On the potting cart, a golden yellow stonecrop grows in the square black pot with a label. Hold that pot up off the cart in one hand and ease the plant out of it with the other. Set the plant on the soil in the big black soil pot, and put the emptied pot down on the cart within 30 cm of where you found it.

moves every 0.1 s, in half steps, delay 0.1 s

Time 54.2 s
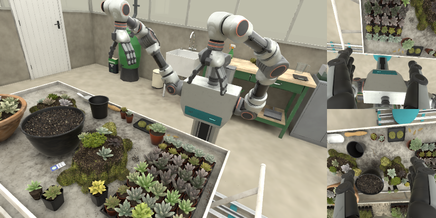C529 R450566492500600500587500450126t500425645i523574647m500574647r477574647e479548560 L552568425500600500413500550126t500576645i523426647m500426647r477426647e625544447

hold
R500494500 L500494500
R500482500e500482500 L500482500e500482500
R500466500e499464502 L500468500e503464499
R502454501e500456500 L500454500e500456500
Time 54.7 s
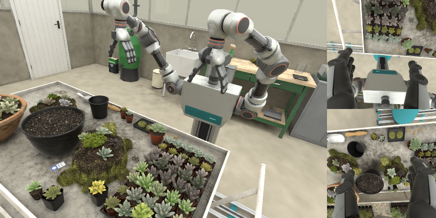C529 R450562492500600500587500450126t500425645i523574647m500574647r477574647e479544559 L552563425500600500413500550126t500576645i523426647m500426647r477426647e625540447

R502448501e503456495 L502446501e493458503
R500452500e503458495 L500452500e494460501
R498460499e500460500 L500462500e500460500
R498462499e499460502 L500462500e501460498
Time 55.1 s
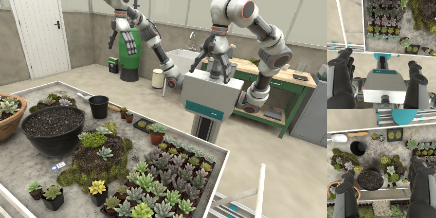C529 R450552492500600500587500450126t500425645i523574647m500574647r477574647e480535559 L552553425500600500413500550126t500576645i523426647m500426647r477426647e624531447

R500466500e498460503 L500464500e503458499
R500476500e496466509 L500476500e507462497
hold
hold
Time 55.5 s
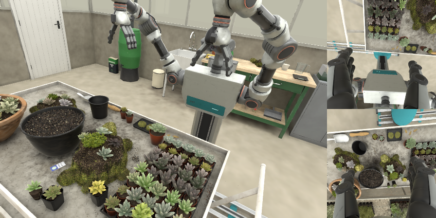C529 R450546492500600500587500450126t500425645i523574647m500574647r477574647e479528560 L552548426500600500413500550126t500576645i523426647m500426647r477426647e626524446

hold
hold
hold
B500499501
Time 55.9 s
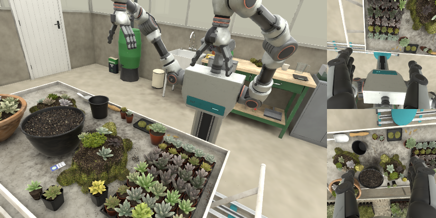C529 R450547492500600500587500450126t500425645i523574647m500574647r477574647e479528560 L552548425500600500413500550126t500576645i523426647m500426647r477426647e625524447

B500496507
B500491517
B500485529
B499478539
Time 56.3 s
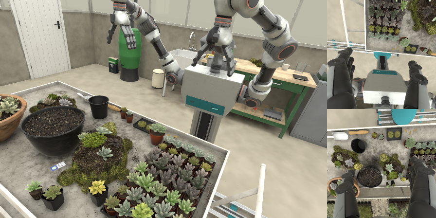C529 R450546488500600500588500453126t500425645i523574647m500574647r477574647e477528558 L554548425500600500412500547126t500576645i523426647m500426647r477426647e626524448

B498473548
L498498503 B498468556
R499500502 B496464563
B493461569
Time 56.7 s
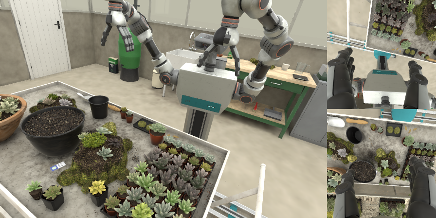C529 R448546470500600500595500470126t500425645i523574647m500574647r477574647e462528542 L562548427500600500405500530126t500576645i523426647m500426647r477426647e629524463

B490458574
B487457576
B485457577
B483458577
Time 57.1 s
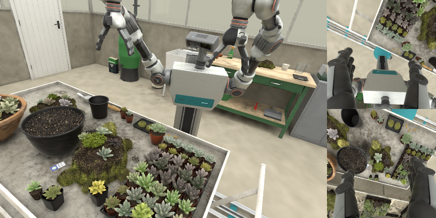C529 R453546451500600500600500493126t500425645i523574647m500574647r477574647e450528524 L573547435500600500400500507126t500576645i523426647m500426647r477426647e630524486

B481461575
B480464572
B479468567
B479473560
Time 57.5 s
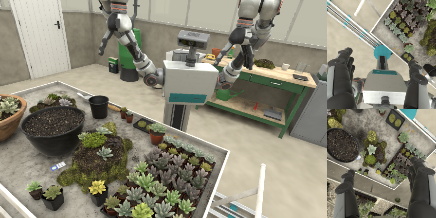C529 R463547437500600500599500515126t500425645i523574647m500574647r477574647e444528508 L584548449500600500401500485126t500576645i523426647m500426647r477426647e628524512

B482477552
B484481544
B487487534
B491491524
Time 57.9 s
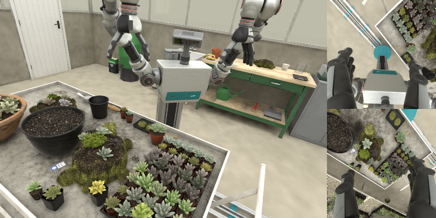C529 R472547432500600500596500529126t500425645i523574647m500574647r477574647e443528500 L590547461500600500404500471126t500576645i523426647m500426647r477426647e625524529

B495495513
hold
hold
hold
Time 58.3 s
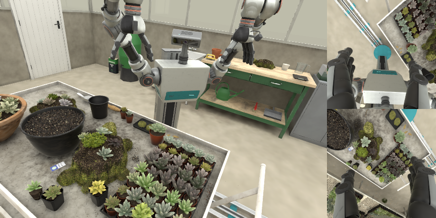C529 R474546432500600500595500531126t500425645i523574647m500574647r477574647e443528498 L591547463500600500405500469126t500576645i523426647m500426647r477426647e625524531

hold
hold
R493516488t500502500i500498500m500498500r500498500 L493504493499494502500t500498500i500502500m500502500r500502500e500506488
R484532473t500507500i500492500m500492500r500492500 L485510483499486502500t500492500i500508500m500508500r500508500e501512477
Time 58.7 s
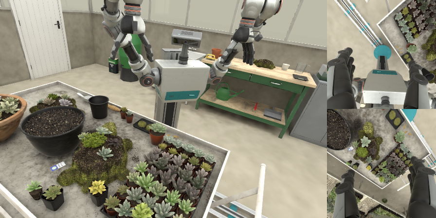C529 R473548431500600500595500531126t500425645i523573647m500573647r477573647e442529498 L591548462499600500405499467126t500575645i523426647m500426647r477426647e625525530

R477546462499506497500t500512500i500488500m500488500r500488500 L480514473498480503500t500488500i500512500m500512500r500512500e495512478
R473554457498512496500t500511500i500489500m500489500r500489500 L476516470498476506500t500489500i500511500m500511500r500511500e491510480
R468560453497524493500t500509499i500489499m500489499r500489499 L475516472498470506500t500491500i500511500m500511500r500511500e495516475
R468562451495536490500t500507499i500490499m500490499r500490499 L477514473497466508500t500493500i500511500m500511500r500511500e497516475
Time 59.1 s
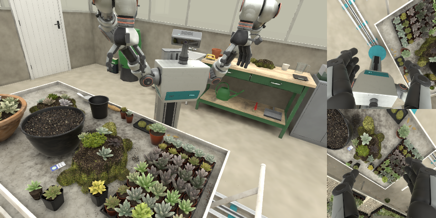C529 R467559422503600499598497521104t500437645i523560647m500560647r477560647e438533494 L586551456496600498413496450106t500563645i523440647m500440647r477440647e623528525

R465568447494546484500t500506500i500496500m500496500r500496500 L477514473497464508500t500494500i500511500m500511500r500511500
R465572444495552482500t500506500i500496500m500496500r500496500 L475516472499462509500t500494500i500511500m500511500r500511500
R464570446496556481500t500500501 L475516472498462511500t500493500i500509500m500509500r500509500
R466564450497556479500t500508501i500491500m500491500r500491500 L477516473498462511500t500492499i500504500m500504500r500504500
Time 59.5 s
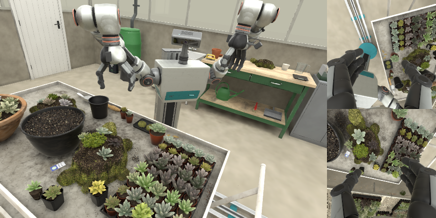C529 R460575409514599493597485483093t500442645i523553647m500553647r477553647e430541491 L580554450491599495432490428086t500557646i523453647m500453647r477453647e622530521

R470560454498556477500t500501499i500499500m500499500r500499500 L480514475501462510500t500491499i500503500m500503500r500503500
R472558456501556477500t500504499i500498500m500498500r500498500 L482512476501462510500i500500499m500500499r500500499e499514480
R472556456503556476500i500503500m500503500r500503500 L479512477501462510500t500495501i500505500m500505500r500505500
R472556456505554474500 L480514475502462511500t500501500i500501500m500501500r500501500
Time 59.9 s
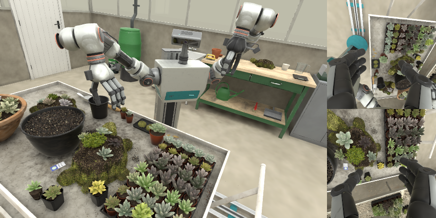C529 R455586400525596486581472449087t500445645i523550647m500550647r477550647e426546489 L576557445486599492453486413077t500549645i523455646m500455646r477455646e621532518

R470556457506554473500 L480514475502464511500t500499500i500501500m500501500r500501500
R470554457507554471500 L479514477502464511500t500489499i500505500m500505500r500505500
R472554458508552472500e476546485 L479514477502462511500t500498500i500499500m500499500r500499500e502516482
R473556457511550472500 L480514475504462512500t500495500i500502500m500502500r500502500e502516482
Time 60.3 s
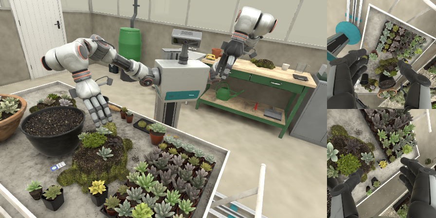C529 R448600389538590479541463417087t500446645i523552647m500552647r477552647e419557485 L571560439480597489485486402067t500544645i523459647m500459647r477459647e620535514

R474558455512550470500 L481514474503464514500t500502500i500497500m500497500r500497500e497510486
R473560454513550468500 L478514474506464513500i500498500m500498500r500498500
R473564457516548468500 L477514473506464513500e494520480
R476568456518548469500 L475516472506464513500e495520478
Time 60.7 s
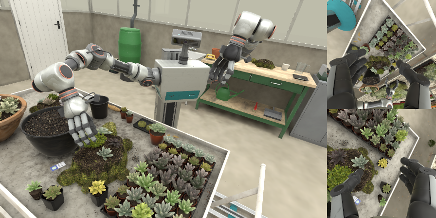C529 R442613379550582472499469405087t500446645i523552647m500552647r477552647e417568479 L566564433473595486515490402071t500545645i523456647m500456647r477456647e618539510

R482578455519546467500 L475518472506466513500
R488584456519544467500 L476518470505468510500
R497586465518538469500e508538472 L478514472505474510500
R506584473516532472500e516522475 L477512476503478509500
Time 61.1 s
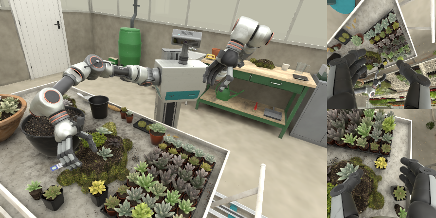C529 R440631370559574467462489408087t500446645i523552647m500552647r477552647e418578472 L560567427469594484538497408071t500545645i523456647m500456647r477456647e615543506

R510570480510524480500e515514481 L484510480503484507500
R512552489508516488500e510510488 L488508485502490504500
R509526497504508493500e504504493 L493504493501494503500
R503508499 L498502499
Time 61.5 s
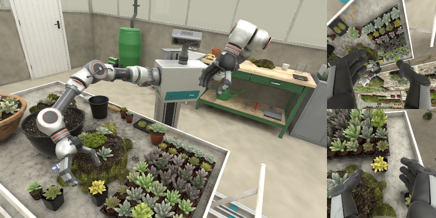C529 R442642367562570465450500413087t500446645i523552647m500552647r477552647e421580469 L557569423467593483546500411071t500545645i523456647m500456647r477456647e612545504

hold
hold
hold
hold
hold
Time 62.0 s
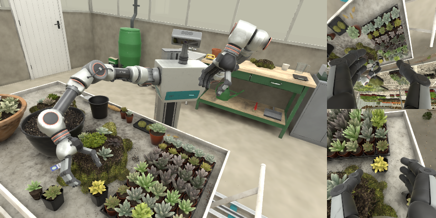C529 R442642367562569464450500413087t500446645i523552647m500552647r477552647e421581469 L557569423467593482547500412071t500545645i523456647m500456647r477456647e612545504

L501500498
hold
hold
hold
R511516498t500506500i500495500m500495500r500495500
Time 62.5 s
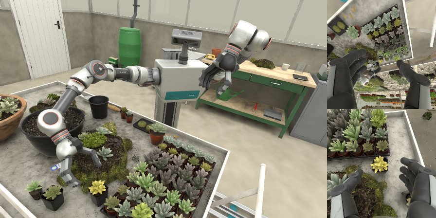C529 R442642367562569464450500413087t500446645i523552647m500552647r477552647e421581469 L558569423467593482547500412071t500545645i523456647m500456647r477456647e612545504

R522534495e516498486
R526550493i500495500m500495500r500495500e526498478
R527560491i500499500m500499500r500499500e528506475
R523562491t500510500i500495500m500495500r500495500e525514476
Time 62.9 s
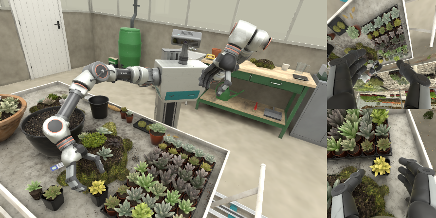C529 R447652366563569464450501413078t500451645i523547647m500547647r477547647e426581465 L558569423467593482547500412071t500545645i523456647m500456647r477456647e612545504

R517558492t500501500i500499500m500499500r500499500
R512548496t500504500i500496500m500496500r500496500
R507534497t500497500i500501500m500501500r500501500
R503518499
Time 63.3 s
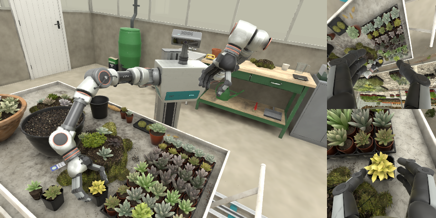C529 R450663364563569464450501413072t500455645i523545647m500545647r477545647e428586461 L557569423467593482547500412071t500545645i523456647m500456647r477456647e612545504

R502508501t500497500
hold
Rt500497500
hold
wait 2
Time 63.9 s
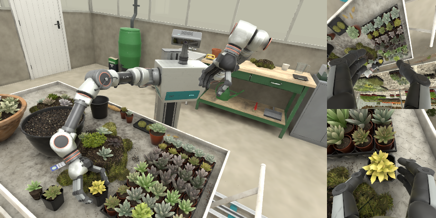C529 R450664364562570465450501413076t500452645i523546647m500546647r477546647e429587461 L558569423467593482547500412071t500545645i523456647m500456647r477456647e612545504

Rt500505500i500494500m500494500r500494500
Rt500511500i500489500m500489500r500489500
Rt500511500i500488500m500488500r500488500
Rt500511500i500488500m500488500r500488500
Rt500510500i500495500m500495500r500495500
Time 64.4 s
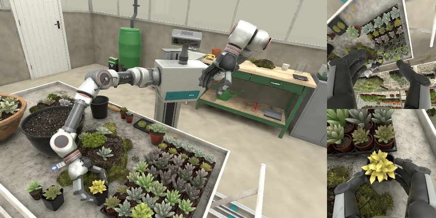C529 R450664365562570465450501413057t500461645i523536647m500536647r477536647e429587461 L558569423467593482547500412071t500545645i523456647m500456647r477456647e612545504

Rt500499500i500501500m500495500r500495500
Rt500503499i500498500m500499500r500500499
Rt500506498i500495499m500496499r500498499
Rt500512497i500493499m500495499r500496499
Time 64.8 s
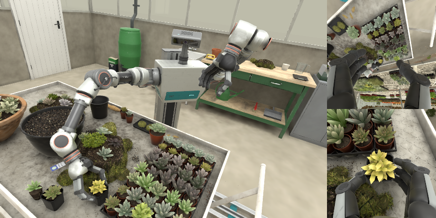C529 R450664365562569464450500413053t500462645i523536647m500533647r477531646e428587461 L558569423467593482547500412071t500545645i523456647m500456647r477456647e612545504

Rm500494499
Rt500512498i500492499m500493499r500495500
hold
hold
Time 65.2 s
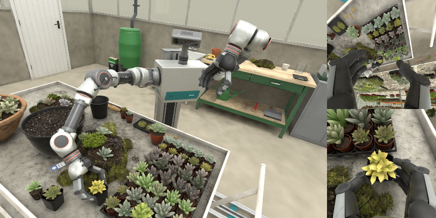C529 R450664365562569464450500413050t500464645i523535647m500533647r477530646e428587461 L558569423467593482547500412071t500545645i523456647m500456647r477456647e612545504

R500480500m500493499r500495499
R500456500
R500432500
R500414500
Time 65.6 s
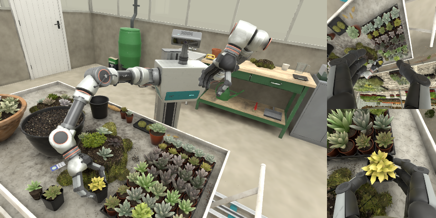C529 R450655364562569464450500413050t500464645i523535647m500532647r477530646e428582463 L557569423467593482547500412071t500545645i523456647m500456647r477456647e612545504

R500396500
R502384501
R508380503500498500500
R516382508500494500500
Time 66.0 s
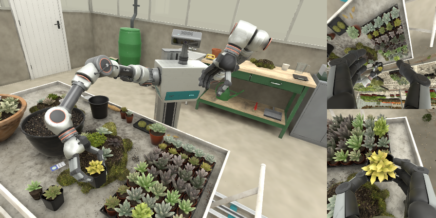C529 R451631365562569464450500413050t500464645i523534647m500532647r477530646e429569467 L558569423467593482547500412071t500545645i523456647m500456647r477456647e612545504

R539392520500486500500
R560408532500478500500
R582434543500474500500
R598462551500470500500
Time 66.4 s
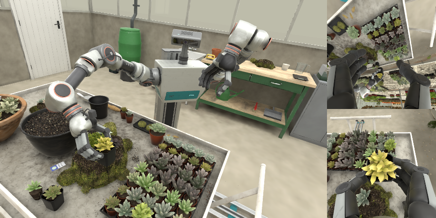C529 R463611372566570473463499407050t500464645i523534647m500532647r477530646e434557471 L558569423467593482547500412071t500545645i523456647m500456647r477456647e612545504

R605484555501466498500
R605498555503462499500
R607504555501462498500
R609506556501460498500
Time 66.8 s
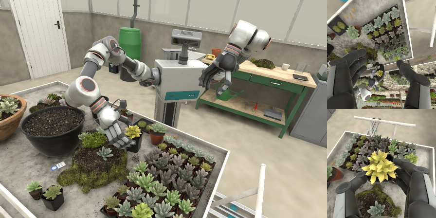C529 R486609384571570491488500401050t500464645i523534647m500532647r477530646e438551473 L558569423467593482547500412071t500545645i523456647m500456647r477456647e612545504

R609504556500460500500
R609506556500460500500e528498482
R609506556501462498500e523508479
R606506557501464498500e521514475 L498504499
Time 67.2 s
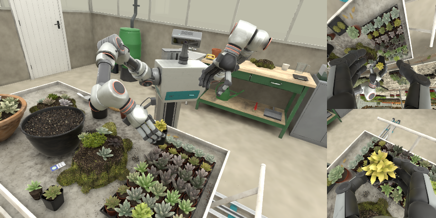C529 R510610397571570512517500402050t500464645i523534647m500532647r477530646e445550469 L558569423467593482547500412071t500545645i523456647m500456647r477456647e612545504

R608506558501466498500e530510476 L491520496
R607506555501470498500e532512473 L485540493
R598504551501474498500e534510477 L482554491e510516488
R586504544501480498500e532508480 L480556490e507520485
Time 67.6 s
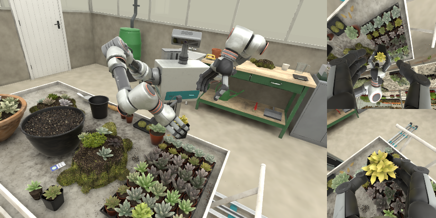C529 R533611410566570528540500408050t500464645i523534647m500532647r477530646e452551465 L555577422467593482547500412071t500545645i523456647m500456647r477456647e613547502

R568504534501486498500e521514482 L480550490e502516489
R548502526500490500500e510514485 L484538492e502508494
R524498515 L491522496
R507500504
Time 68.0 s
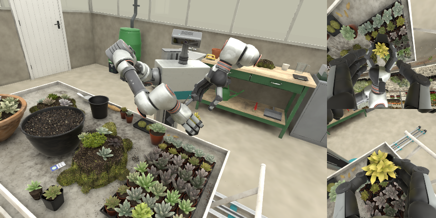C529 R544611416563570534547500412050t500464645i523534647m500532647r477530646e456553462 L552585420467593483547500412071t500545645i523456647m500456647r477456647e614549500

hold
hold
R500500500501500498500 L492518497t500497500i500503500m500503500r500503500
L483538494i500502500m500502500r500502500
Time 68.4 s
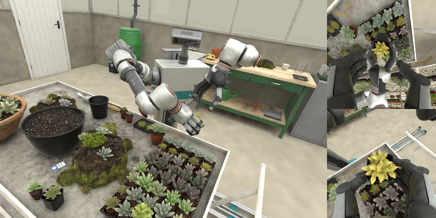C529 R544611416564569534547500412050t500464645i523534647m500532647r477530646e455554462 L551587420467593482547500412071t500545645i523456647m500456647r477456647e614550500

L478550490t500487499i500507500m500507500r500507500
L479554489t500497500i500503500m500503500r500503500
L482548491t500490499i500506500m500506500r500506500
R500498500 L487536494t500502500i500501500m500501500r500501500
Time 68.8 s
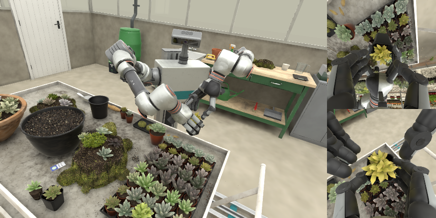C529 R544611416564569534547500412050t500464645i523534647m500532647r477530646e455554462 L547598418467593483547500412059t500538645i523461647m500461647r477461647e612554497

L492520497
Li500499500m500499500r500499500
Lt500505501
Li500499500m500499500r500499500
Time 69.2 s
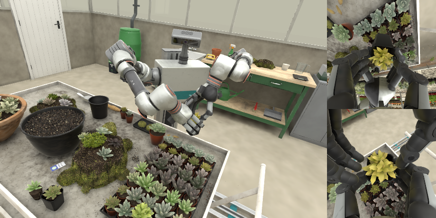C529 R544611416564569534547501412050t500464645i523535647m500532647r477530646e455554461 L546600418467593482547500412059t500538645i523462647m500462647r477462647e612555497

L501502498t500505501
L501502498t500505500
Lt500506500
hold
Rt500510499 Lt500506500
Lt500506500
Lt500500501i500503500m500503500r500503500
Lt500492500i500508500m500508500r500508500
Lt500488500i500512500m500512500r500512500
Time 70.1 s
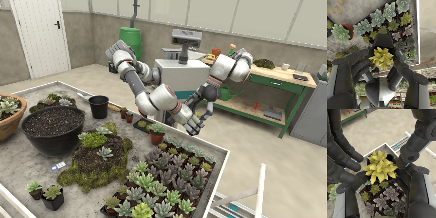C529 R544611416564569534547501412050t500464645i523535647m500532647r477530646e456554461 L546600417467593482547500412056t500537645i523464647m500464647r477464647e612555497

Lt500488500i500512500m500512500r500512500
Lt500488500i500512500m500512500r500512500
Lt500498499i500500499m500502499r500499499
Lt500494498i500501499m500505498r500499499
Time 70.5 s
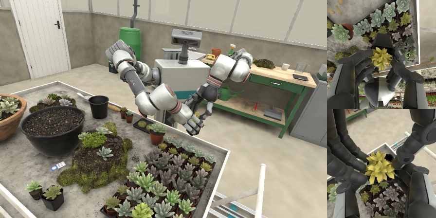C529 R544611416564569534547500412050t500464645i523534647m500532647r477530646e455554462 L546600417467593482547500412043t500530646i523472647m500469648r477476647e612555496

Lt500489496i500504498m500508497r500500499
hold
Lt500487497i500507499m500511498r500505500
Lt500488497i500508498r500504499
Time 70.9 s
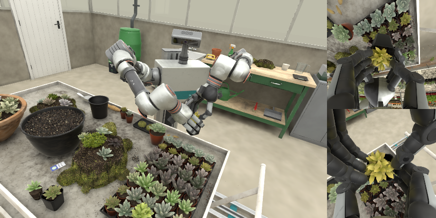C529 R544611416564569534547500412050t500464645i523534647m500532647r477530646e455554462 L546600417467593482547500412042t500529644i523472647m500469647r477475646e612555496

Lm500512497
hold
R500500500 Lm500513497r500501500
L500498500
R500502500 L500494500
R500504500 L500490500
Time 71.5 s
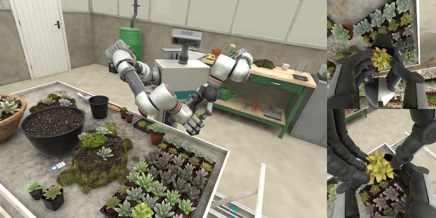C529 R544611416564569534547500412050t500464645i523534647m500532647r477530646e455554462 L546600417467593482547500412041t500528644i523473646m500469647r477479645e612555496

R500506500 L500488500
R500506500 L500486500t500493498i500504499m500511498r500498500
R500506500 L500484500
R498506499 L499480502t500492498r500499500
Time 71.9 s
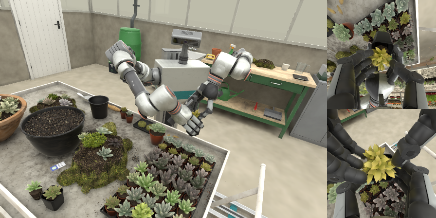C529 R544612416564569534547500412050t500464645i523534647m500532647r477530646e455554461 L546598417467593482547500412041t500528644i523473646m500469647r477479645e611554497

R498508499 L501478503t500490498i500505499
R496510500 L502476501t500488497i500506499m500512498r500501500
R494510498 L500474500r500502500
R495510497 L500474500
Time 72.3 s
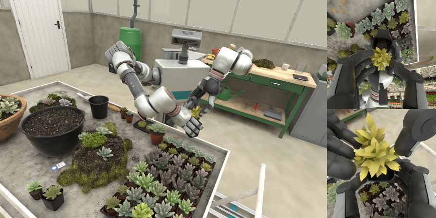C529 R543614416564569534547500412050t500464645i523534647m500532647r477530646e455555461 L546592418467593482547500412041t500528644i523473646m500469647r477478645e610553497

R493510496 L502478501m500513497
R487508494 L505482503
R479504489 L507486504
R466502483 L513488506
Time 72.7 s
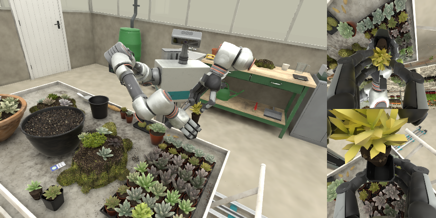C529 R540616414564569534547500412050t500464645i523534647m500532647r477530646e454556460 L547588418467593482547500412041t500528644i523473646m500469647r477480645e609552498

R453504477 L516492508
R450502475 L515496510
R454500475 L515498507
R467500481 L511498505
